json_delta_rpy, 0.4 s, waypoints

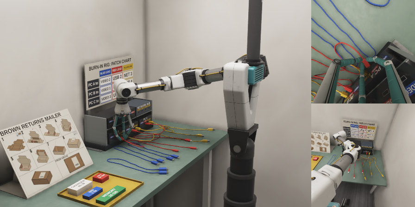R 711 -122 55, 5 -8 -100, 100 9 4, 11, tips 0 -9 199, 11 11 203, -11 2 200. Base. Camera -510 1583 781, 50 -83 -25, -86 -51 0

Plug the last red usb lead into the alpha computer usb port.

{"arm": {"position": {"x": 6.7, "y": -0.9, "z": 3.4}, "rotation": {"roll": -0.1, "pitch": -0.1, "yaw": -0.3}, "grip": 0.00, "thumb": {"thumb_x": 0.0, "thumb_y": 2.5, "thumb_z": -0.8}, "index": {"index_x": -20.2, "index_y": -9.7, "index_z": -8.9}, "middle": {"middle_x": 24.2, "middle_y": -0.8, "middle_z": -6.9}}, "base": {"forward": -0.1, "left": 0.0, "turn_left": 0.0}}
